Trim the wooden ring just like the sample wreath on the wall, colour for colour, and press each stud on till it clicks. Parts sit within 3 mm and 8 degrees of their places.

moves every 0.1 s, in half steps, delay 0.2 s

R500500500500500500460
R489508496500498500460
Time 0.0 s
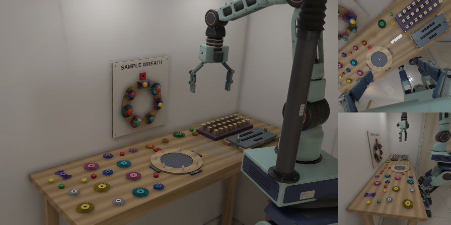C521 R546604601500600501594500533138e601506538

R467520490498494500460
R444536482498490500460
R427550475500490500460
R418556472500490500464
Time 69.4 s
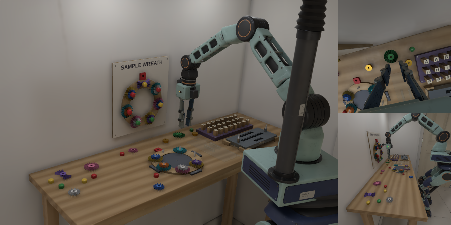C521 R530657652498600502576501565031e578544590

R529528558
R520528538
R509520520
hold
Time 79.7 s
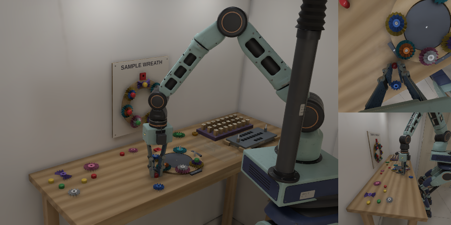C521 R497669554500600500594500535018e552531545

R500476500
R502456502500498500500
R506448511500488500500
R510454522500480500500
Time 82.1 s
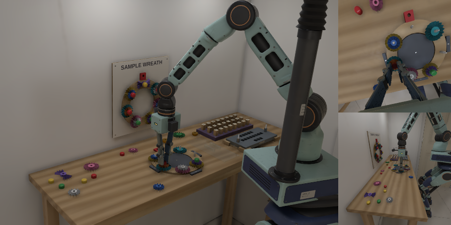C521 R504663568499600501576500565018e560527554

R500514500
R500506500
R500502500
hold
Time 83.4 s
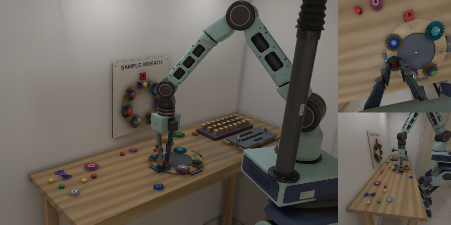C521 R504661568500600500576500565029e561526554

R442486482
R413492473
R396494468500500500503
R396498468
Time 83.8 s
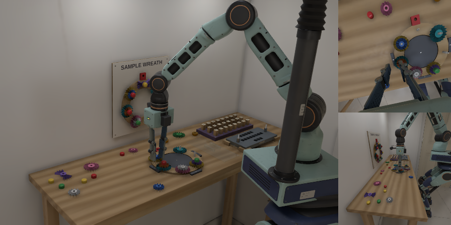C521 R491657564500600500576500565029e556529551

R396500468
R392500467
R392500467
R394500467
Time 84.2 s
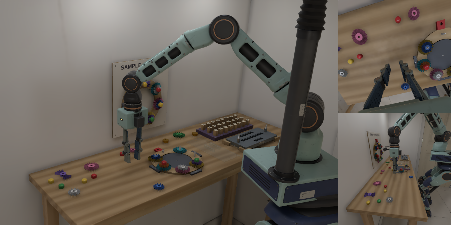C521 R468657557501600500576500565032e543542548

R398508470
R409522474
R428530479
R454528486
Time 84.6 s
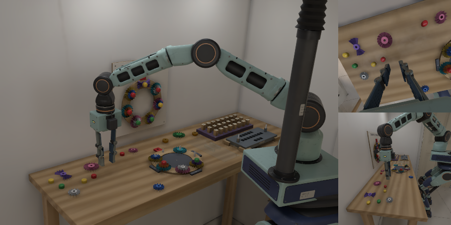C521 R447659550501600500576500565032e530562542

R475518494
hold
R496502501
hold
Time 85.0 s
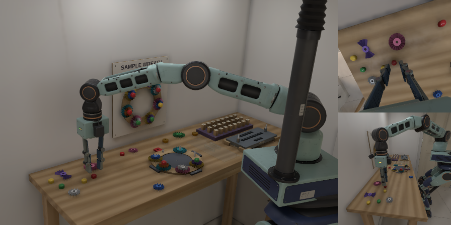C521 R441663548500600500576500565032e526574540

R500500500500500500500
R500500500
hold
hold
R500512500
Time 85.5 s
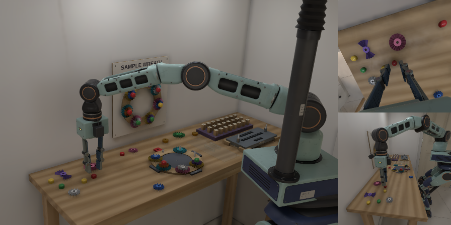C521 R440663548500600500576500565032e526574540

R500522500
R500528500
R500524500
R500516500
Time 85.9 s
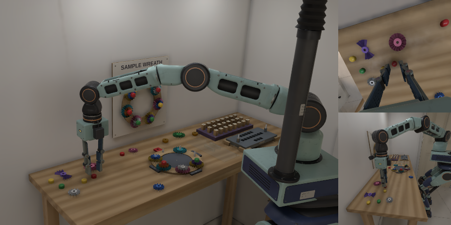C521 R440666548500600500576500565032e525576540

R500508500
hold
R500502500
R500500500500500500468
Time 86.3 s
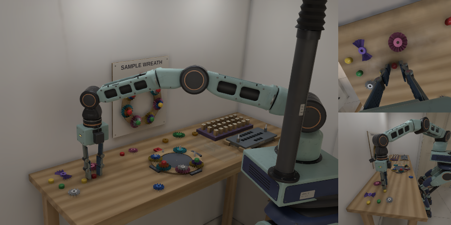C521 R440669548500600500576500565032e525577540

hold
hold
hold
hold
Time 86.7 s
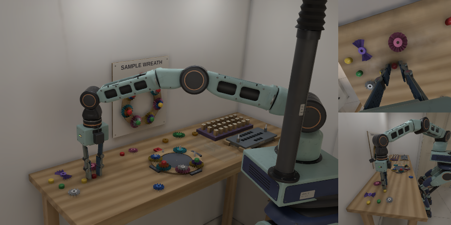C521 R440669548500600500576500565020e525577540

hold
R500496500
R500478500
R502456500
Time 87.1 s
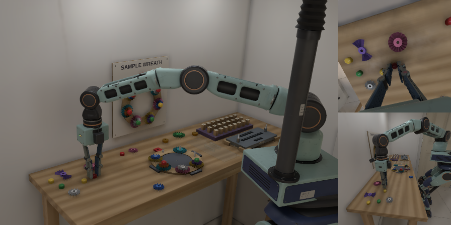C521 R440669548500600500576500565019e525577540

R518448511
R538454525
R562466543
R582478553
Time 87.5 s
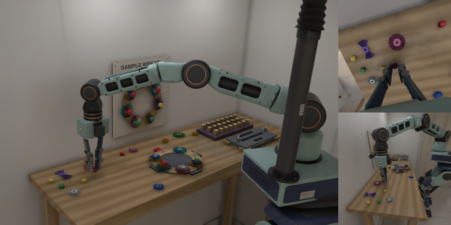C521 R443660550500600500576500565019e529565542

R593488561e559414547
R593496561
R593502561
R591500558
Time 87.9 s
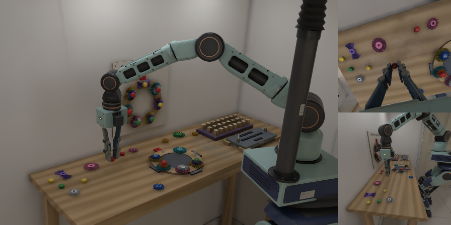C521 R461656562499600500576501565019e541546551

R593500561
R589500560
R584506555
R569508545
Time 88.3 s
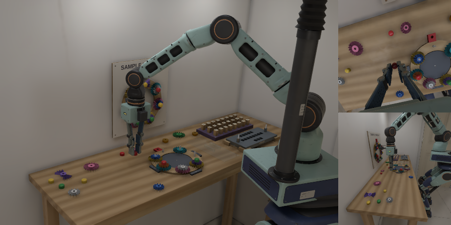C521 R481656575499600500576501565019e553536558

R549510533
R529508519
R513506508
R504502503
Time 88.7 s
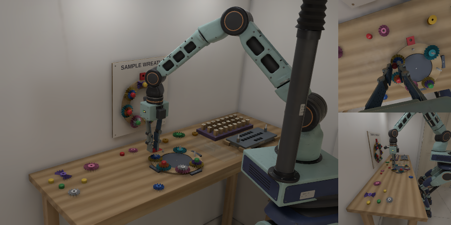C521 R494658584500600499576501565019e558532561

hold
R500500500
hold
R500506500
R500514500
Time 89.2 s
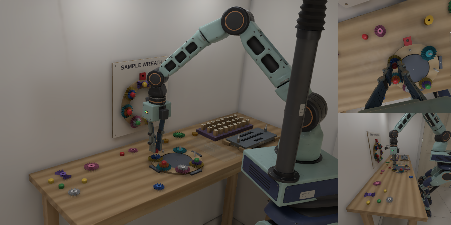C521 R495659585500600500576500565019e558532561

R500518500
R500518500
R500518500
R500518500
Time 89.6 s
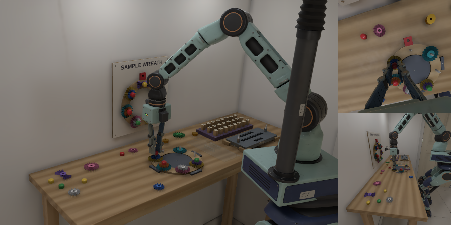C521 R495662584500600500576500565019e557534562

R500520500
R500528500
R500528500
R500526500
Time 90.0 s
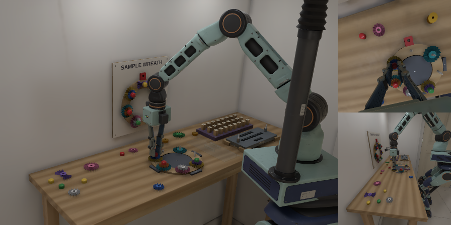C521 R495663585500600500576500565019e556535562

R500518500
R500508500
R500506500
hold
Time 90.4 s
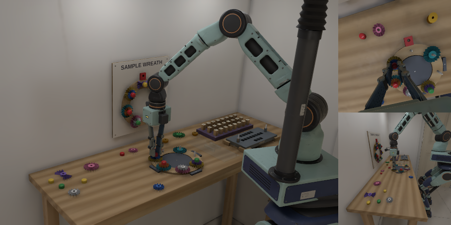C521 R495663585500600500576500565019e556535562

hold
R500500500
hold
hold
hold
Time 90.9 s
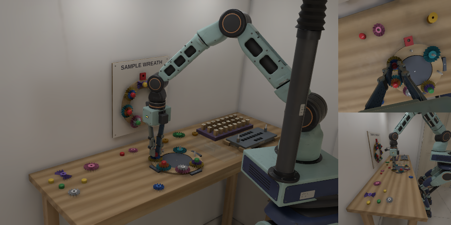C521 R495663585500600500576500565019e557535562

R500500500500500500510
hold
hold
hold
R500494500
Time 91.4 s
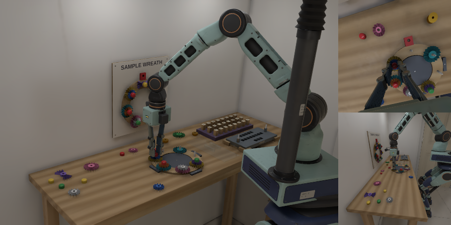C521 R495663584500600500576500565029e557534562

R500476500
R500460500
R500460500
R500470500
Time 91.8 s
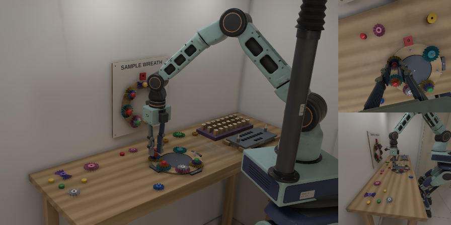C521 R495660585500600500576500565029e559532561

R500486500
R500496500
hold
hold
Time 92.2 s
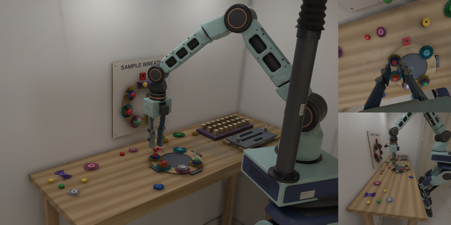C521 R495654585500600500576500565029e560530560

B500501500
B498504500
B496509500
B494515500
B492521500
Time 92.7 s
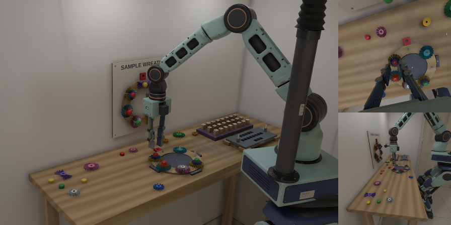C521 R494654584500600500576500565029e559530559

B491525500
B489529500
B488532500
B487534500
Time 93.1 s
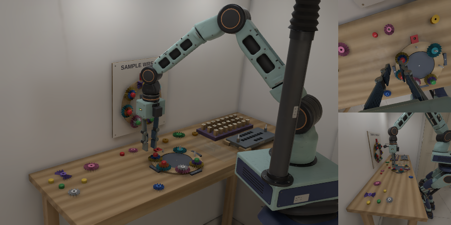C521 R487654577500600500576500565029e550530552

B486535500
R500500500 B486536500
B486535500
B487534500
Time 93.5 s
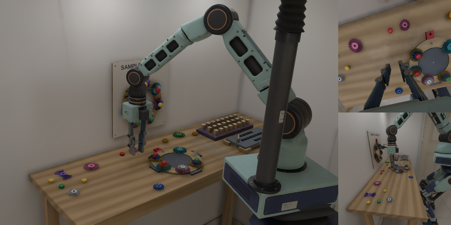C521 R474654567500600500576500565029e538530541

B488532500
B489529500
B490525500
B492520500
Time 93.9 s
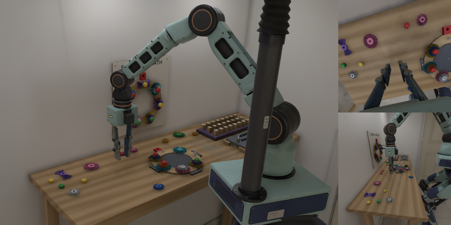C521 R462654556500600500576500565029e526530531

B494515500
B496510500
B498505500
hold
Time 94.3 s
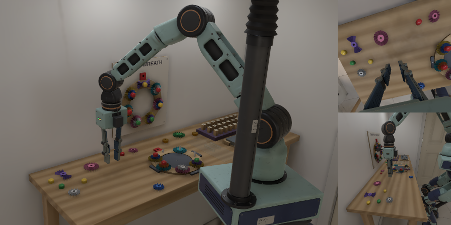C521 R456654551500600500576500565029e520530526

hold
hold
hold
R486502485500500500521
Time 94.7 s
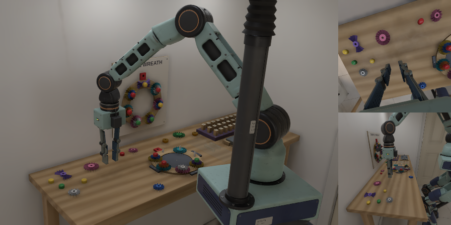C521 R455654550500600500576500565029e520530526

R469502468
R450504447
R437508430
R430508423
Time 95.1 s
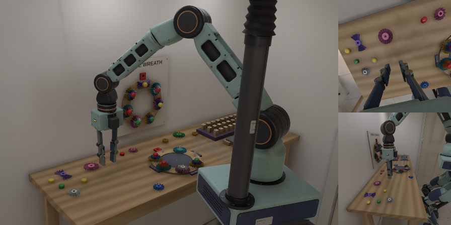C521 R451654546500600500576500565042e517532523

R430510425
R438518435
R447528442
R460528459
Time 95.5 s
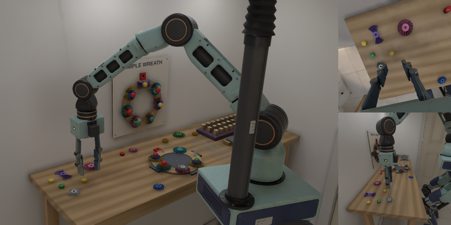C521 R436657529500600500576500565050e507539516

R478522476
R490512490
hold
hold
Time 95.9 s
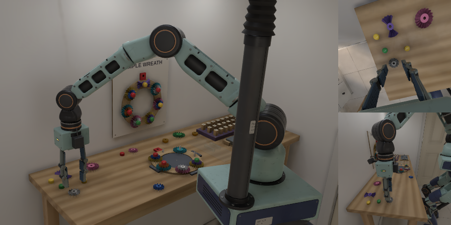C521 R429662521500600500576500565050e501544513

hold
R502514500
R504528499
R502534498
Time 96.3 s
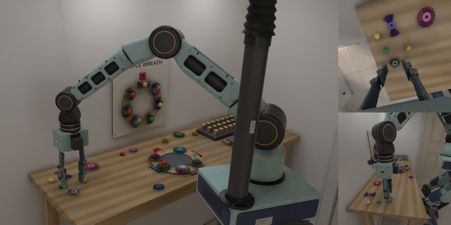C521 R428662521500600500576500565050e501544513

R500528500
R500516500
R500508500
hold
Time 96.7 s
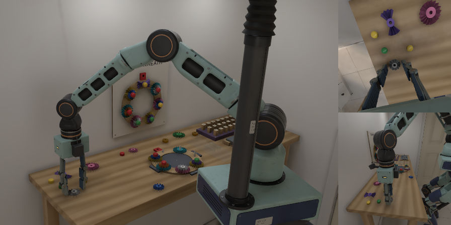C521 R429669521500600500576500565050e500547514

hold
R500500500500500500484
hold
hold
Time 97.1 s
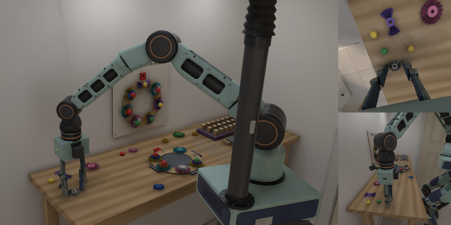C521 R429669521500600500576500565049e499547514

hold
hold
hold
R500496500500500500494
R500476500
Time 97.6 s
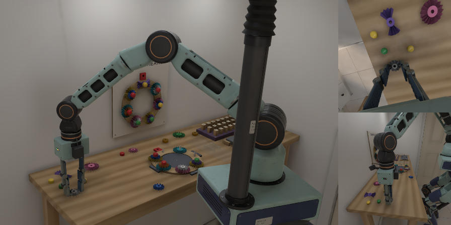C521 R429669521500600500576500565038e499547514

R504456503
R516448515
R533452532
R556466550
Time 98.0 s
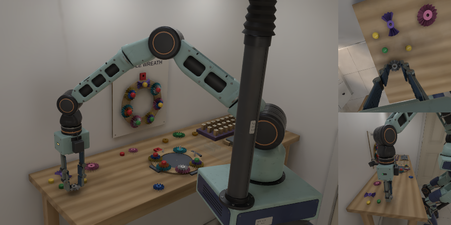C521 R430662523500600500576500565037e503542514

R572480565
R580490575
R580496575
R579500573
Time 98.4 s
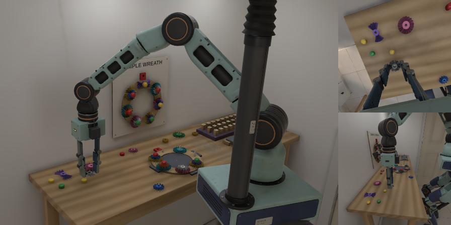C521 R445656536499600500576501565037e513533520

R581502573
R580500575
R580500575
R580500575
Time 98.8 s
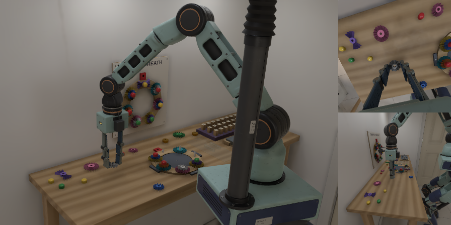C521 R462656552499600500576501565037e523528526

R580500575
R579500573
R579500573
R582500575
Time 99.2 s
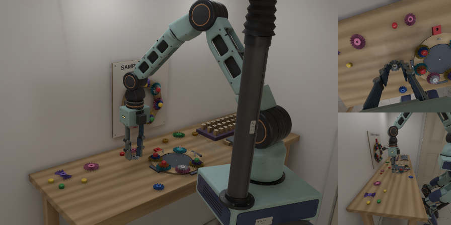C521 R480656568500600500576500565037e533526533

R580500575
R579500573
R579500573
R580500575
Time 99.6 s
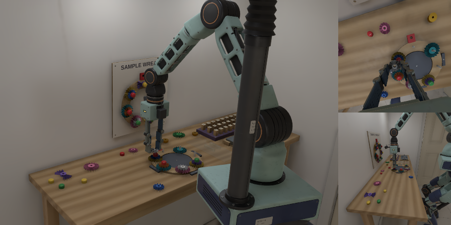C521 R497656584500600500576500565037e542525539

R579502573
R572506567
R561508557
R542510540
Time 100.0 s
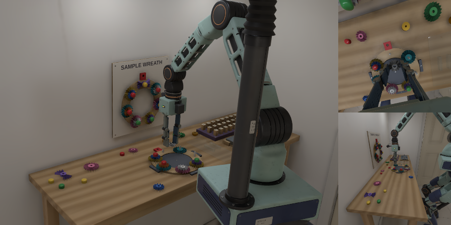C521 R515657600500600500576500565037e551528546

R526508523
R510506510
R504502503
hold
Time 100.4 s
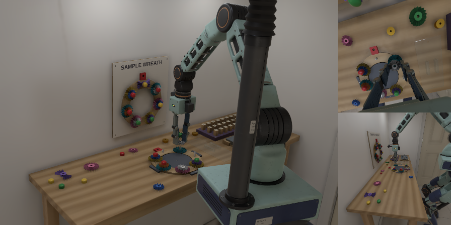C521 R521659606500600500576500565037e553530549

hold
R500506500
R500514500
R500518500
R500520500
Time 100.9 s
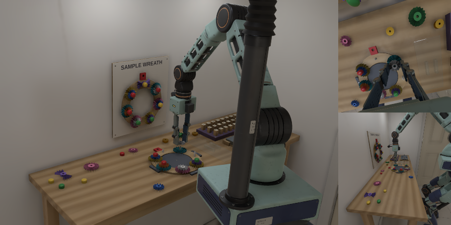C521 R521660606500600500576500565037e553530550

R500520500
R500520500
R500512500
R500506500
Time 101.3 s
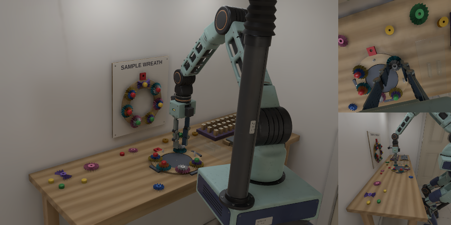C521 R521664606500600500576500565037e552532552

hold
hold
hold
R498498500500500502510
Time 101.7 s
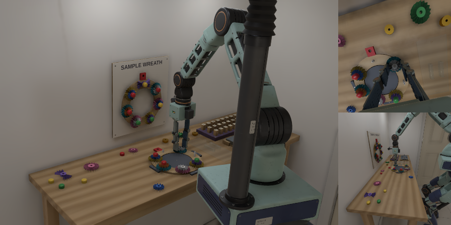C521 R521665606500600500576500565037e552533552

hold
R500500500500500500500
hold
R502492500
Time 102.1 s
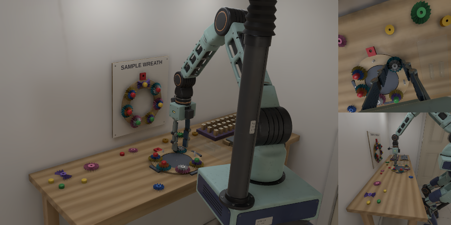C521 R521665606500600500576500565048e552533552

R502476500
R490466496
R472468485500498500500e499486484
R446474472
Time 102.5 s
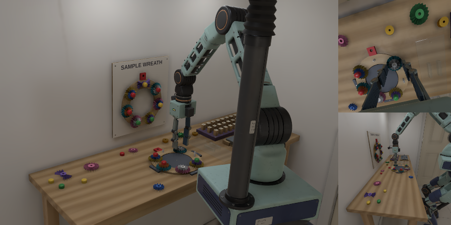C521 R521661605500600500576500565048e553530550

R424482460500496500500
R409492452500496500485
R403498449
R407500451500498500500
